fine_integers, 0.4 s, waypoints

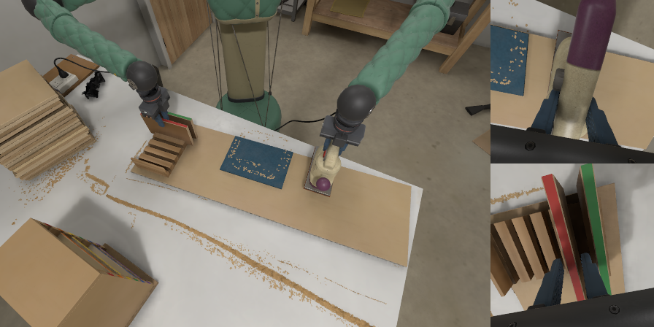R 675 -358 937, 1 0 -100, -91 42 -1, 25. L 894 217 990, 0 0 -100, 42 91 0, 34. Base. Camera 1306 -76 1669, -49 1 -87, 8 100 -3
67455,-35755,93695,-16864,26454,-65,2516,89389,21687,99013,-6830,-30636,-34,3437,0,0,0

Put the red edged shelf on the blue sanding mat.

67487,-35810,93089,-16865,26461,-35,2301,89425,21708,99436,-6865,-30622,-34,2443,-1,1,2
